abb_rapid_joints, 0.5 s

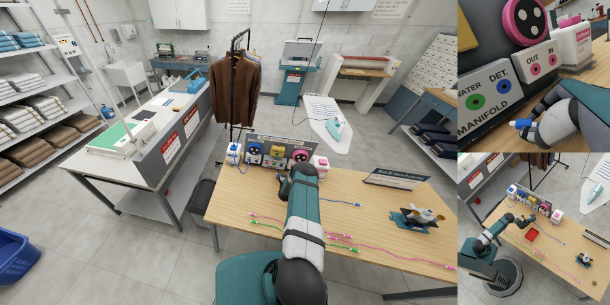R joints 25 82 84 -51 70, 685 -253 828, 81 24 -53, 28 -96 0, 4, tips 16 33 124, 16 59 126, 7 44 66. Torso joints 769. Base. Camera 23 167 1726, 72 -5 -69, -7 -100 0
MoveAbsJ [25.2,82.1,84.4,-51.3,69.7], vmax, fine, tool0;
g_MoveTo 3.5;
Set_thumb [16.0,33.3,124.0];
Set_index [15.7,59.5,125.6];
Set_middle [6.7,44.2,66.4];
Set_torso [768.5];
Set_base [0.0,0.0,0.0];

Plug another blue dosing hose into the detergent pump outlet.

MoveAbsJ [22.3,70.6,93.1,-41.5,87.2], vmax, fine, tool0;
g_MoveTo 0.0;
Set_thumb [16.0,41.3,122.1];
Set_index [16.7,50.5,123.6];
Set_middle [6.7,44.2,63.4];
Set_base [-0.1,0.0,0.0];
